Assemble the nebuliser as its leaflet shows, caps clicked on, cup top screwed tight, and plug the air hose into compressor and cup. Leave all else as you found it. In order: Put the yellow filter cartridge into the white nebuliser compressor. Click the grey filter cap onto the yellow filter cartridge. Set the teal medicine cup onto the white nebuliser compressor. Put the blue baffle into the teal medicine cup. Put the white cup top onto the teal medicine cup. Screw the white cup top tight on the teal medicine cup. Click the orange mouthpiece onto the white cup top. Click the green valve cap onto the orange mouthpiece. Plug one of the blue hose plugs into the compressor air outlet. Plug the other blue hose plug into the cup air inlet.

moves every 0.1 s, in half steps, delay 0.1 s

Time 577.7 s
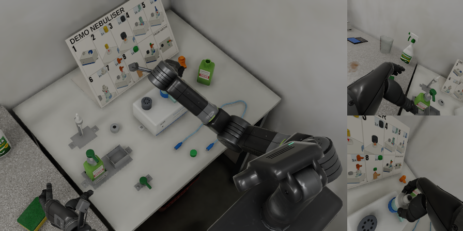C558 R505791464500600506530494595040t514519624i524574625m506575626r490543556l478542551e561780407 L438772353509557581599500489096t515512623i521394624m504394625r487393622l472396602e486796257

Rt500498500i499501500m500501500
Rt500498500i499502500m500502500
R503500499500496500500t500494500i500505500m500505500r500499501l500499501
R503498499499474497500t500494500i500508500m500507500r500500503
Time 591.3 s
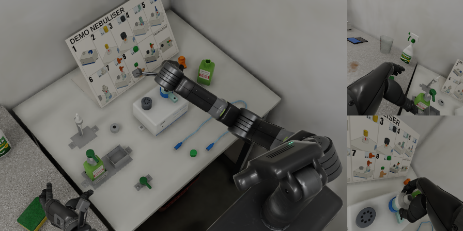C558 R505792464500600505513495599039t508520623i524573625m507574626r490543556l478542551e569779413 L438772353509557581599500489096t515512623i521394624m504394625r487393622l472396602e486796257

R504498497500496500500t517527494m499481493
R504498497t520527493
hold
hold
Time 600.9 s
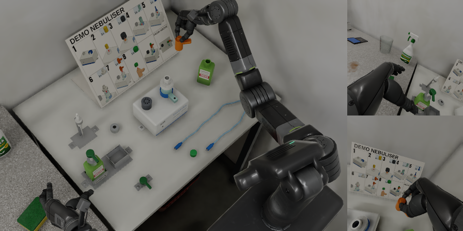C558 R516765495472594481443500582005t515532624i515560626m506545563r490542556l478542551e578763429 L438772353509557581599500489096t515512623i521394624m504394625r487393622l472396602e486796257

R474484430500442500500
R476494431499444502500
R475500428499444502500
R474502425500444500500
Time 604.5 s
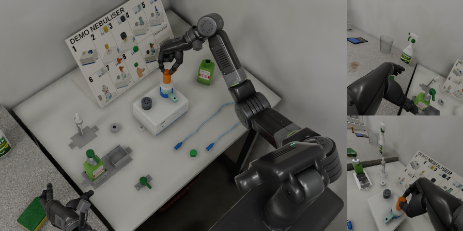C558 R506775465488594468403496526003t517535623i516562626m506545563r490543556l478542551e574770423 L438772353509557582599500489096t515512623i521394624m504394625r487393622l472396602e486796257

Ri500501500
R503496499t500499500i500502500
Rt500499500i500502500
R503492499t500499500i500503500
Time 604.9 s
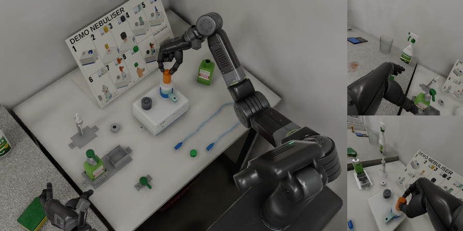C558 R506775465489594468403498526007t517532624i515563626m506545563r490543556l478542551e574770424 L438772353509557581599500489096t515512623i521394624m504394625r487393622l472396602e486796257

R503470504t500492500i500507500m500499504r500499504l501498502
R508448506t499496500i500503499m500499505l501498503
R518438491497504501500t499492501i500506500m500499503r500499503l500498505
R533442468495510502500t499490501i500508500m500500506r500499505e522504505
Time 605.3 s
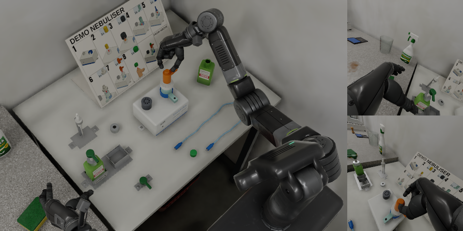C558 R506770466489594468403498526014t516527624i515569626m506544566r490542559l479540553e574767425 L438772353509557581599500489096t515512623i521394624m504394625r487393622l472396602e486796257

R549460433493516501500m500500506r500499505l500500502e558534497
R561478410492518503500m500500506r500499505l501500502e591548494
R564492396489520503500r500500502e612550489
R565500394489522503500r500500502l501500502e623538486
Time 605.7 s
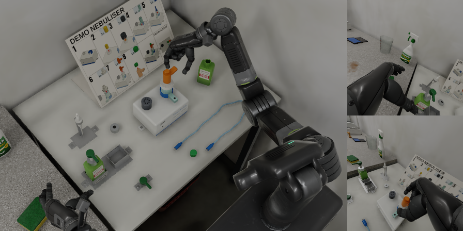C558 R514762455485593466406498535027t515518625i515576626m506543573r490540564l478539557e584772425 L438772353509557581599500489096t515512623i521394624m504394625r487393622l472396602e486796257

R560524396487522502500m500500501l500500502e617540471
R555548405486520504500
R546578420486522506500
R537596438487524507500
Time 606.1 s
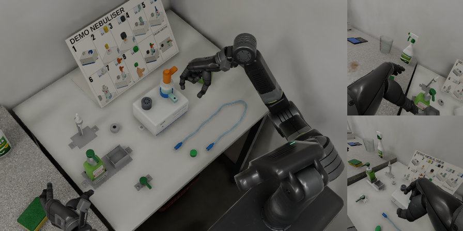C558 R526766435477590462413498549028t515517625i515577626m506543574r490540566l478539559e606781420 L438772353509557581599500489096t515512623i521394624m504394625r487393622l472396602e486796257

R530608452488524505500
R526610459488522505500
R524614463490522506500e553550374
R523612465491522504500e543540371
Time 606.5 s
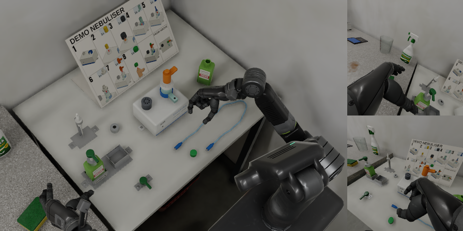C558 R533786424467585460422499563028t515517625i515577626m506543574r490540566l478539559e621794398 L438772353509557581599500489096t515512623i521394624m504394625r487393622l472396602e486796257

R520608466491520504500
R514598469494518503500
R504580475496512503500
R496556482
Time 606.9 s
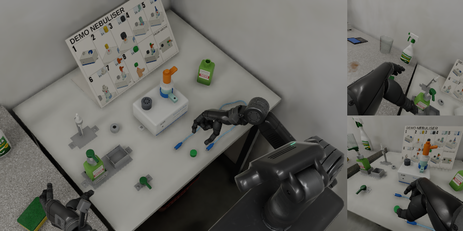C558 R536808417458581460432501573028t515517625i515577626m506543574r490540566l478539559e629801374 L438772353509557581599500489096t515512623i521394624m504394625r487393622l472396602e486796257

R495530493
hold
R499502502
hold
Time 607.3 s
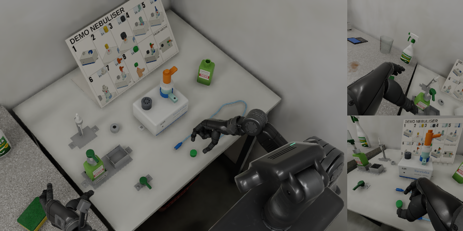C558 R536815415457581460433501575028t515517625i515577626m506543574r490540566l478539559e630801368 L438772353509557581599500489096t515512623i521394624m504394625r487393622l472396602e486796257

hold
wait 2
R497500505
hold
hold
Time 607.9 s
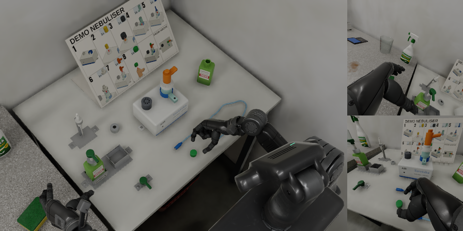C558 R536816415457581460434501575028t515517625i515577626m506543574r490540566l478539559e630801368 L438772353509557581599500489096t515512623i521394624m504394625r487393622l472396602e486796257

hold
R495516497t500504500i500496500
R489532494502500501500t500506499i500495499m500500499r500500499
R487540491t500503500i500498500m499500500r500499500
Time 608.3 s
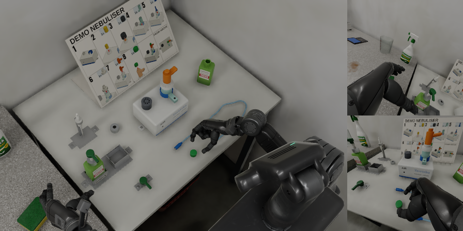C558 R535818415457581460433501575025t515519625i515575626m506543574r490540566l478539559e629801368 L438772353509557581599500489096t515512623i521394624m504394625r487393622l472396602e486796257

R487536491t500503500i500497500m499500500r500500499
R488532493t500508499i501492499m500500498r500500498l501500499
R489528494t500504500i500496500m501500500r500501500l501500500
R493516496t499504500i499496500r500500501
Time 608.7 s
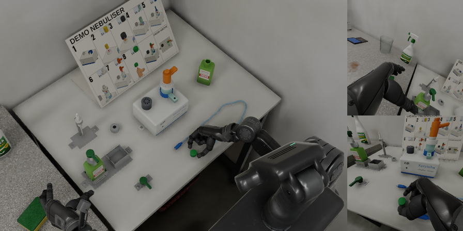C558 R533825413456581461433500575015t515526624i516569625m506543573r490540565l479539559e628802365 L438772353509557581599500489096t515512623i521394624m504394625r487393622l472396602e486796257

Rt499502501i499498501l500500501
Rt500504500i500496500
Rt500505500i500495500
Rt500506500i500494500
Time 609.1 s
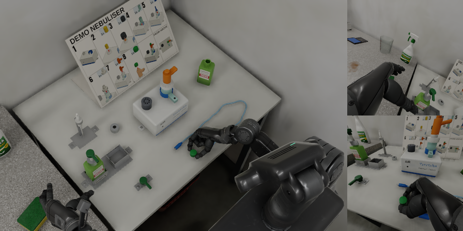C558 R532826413456581461433500575012t515528625i515566626m507543574r490540566l479539560e628802364 L438772353509557582599500489096t515512623i521394624m504394625r487393622l472396602e486796257

R499496502t500507498i501493498r500500499l500500499
R498474504t501514495i502486495m500500497r500500497l500500497
R499448506500502500500t502520492i504480492l501500497
R494420515500506500500t502520493i503481493m500500497r500500497e480506521
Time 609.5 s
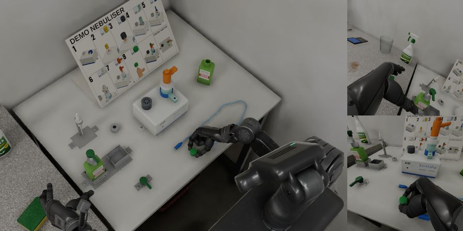C558 R532823413456581461434500575009t515530624i515564625m507543572r490540564l478539558e628802364 L438772353509557581599500489096t515512623i521394624m504394625r487393622l472396602e486796257

R491402522500512500500m500500497r500500497l501501497
R485390528500516500500m500500497
R484386530500518500500m500500497r500500497
R483384532500518500500m500500497r500500497l500500498
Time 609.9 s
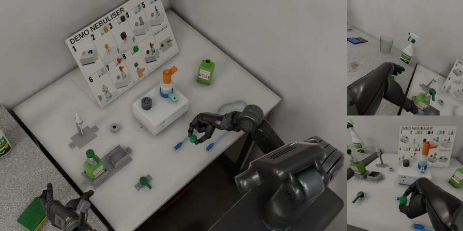C558 R530804417453581465440500580008t515530624i515564625m507544569r490540561l479540555e622804371 L438772353509557582599500489096t515512623i521394624m504394625r487393622l472396602e486796257

R485386533500518500500
R484388535498518499500m500500497r500501497l500500498
R482388538498520499500
R475396548500520500500
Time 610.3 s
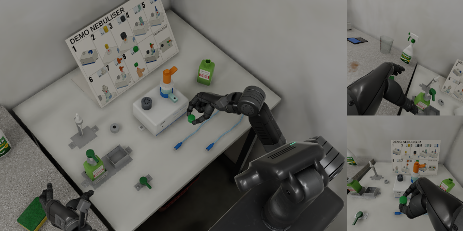C558 R527781424449581472451500587009t515530624i515564625m507544565r490541558l479540552e609802387 L438772353509557581599500489096t515512623i521394624m504394625r487393622l472396602e486796257

R469408563500520500500m500501498r499501499l500501499
R461436579500520500500
R455464594500520500500
R450486603500518500500r500502499l500501499
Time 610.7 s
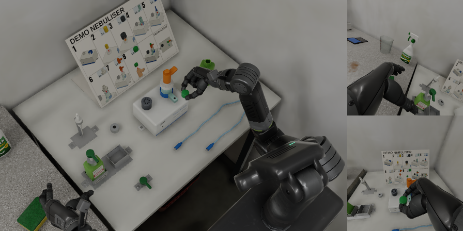C558 R519765438446581479465500593009t515530624i515564625m507545563r490542557l478541551e594793405 L438772353509557581599500489096t515512623i521394624m504394625r487393622l472396602e486796257

R451498605502518501500
R452510599502518501500
R459518587502518501500
R471530559
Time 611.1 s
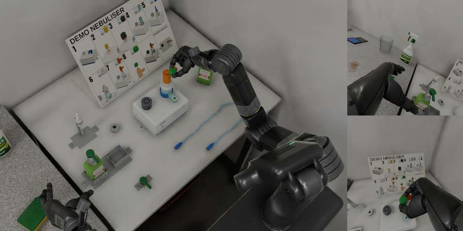C558 R509765458444581486476501597009t515530624i515564625m507545563r490543556l478542551e585787412 L438772353509557581599500489096t515512623i521394624m504394625r487393622l472396602e486796257

R485536533
R494528511
hold
R501500498
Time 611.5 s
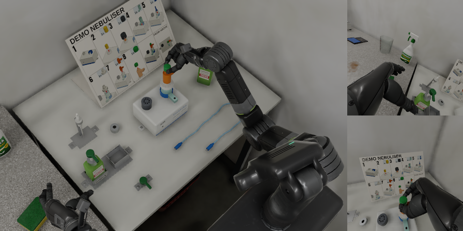C558 R506770465443581488479500598009t515530624i515564625m507545563r490543556l478542551e584786412 L438772353509557581599500489096t515512623i521394624m504394625r487393622l472396602e486796257

hold
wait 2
R503498499
R504498497
hold
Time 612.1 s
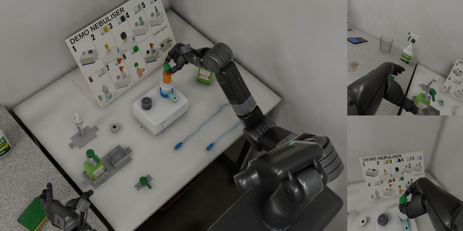C558 R506771465443581488479500598009t515530624i515564625m507545563r490543556l478542551e584787412 L438772353509557581599500489096t515512623i521394624m504394625r487393622l472396602e486796257

hold
hold
R503502499499502502500
R503508499
R503518499
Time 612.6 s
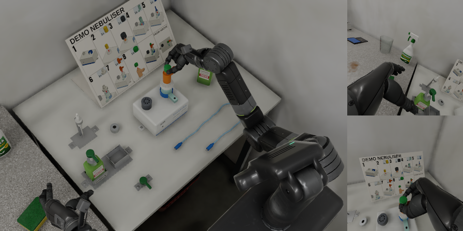C558 R506771464442581488480500598009t515530624i515564625m507545563r490543556l478542551e584787411 L438772353509557581599500489096t515512623i521394624m504394625r487393622l472396602e486796257

R503522499
R503516499
hold
R502500501
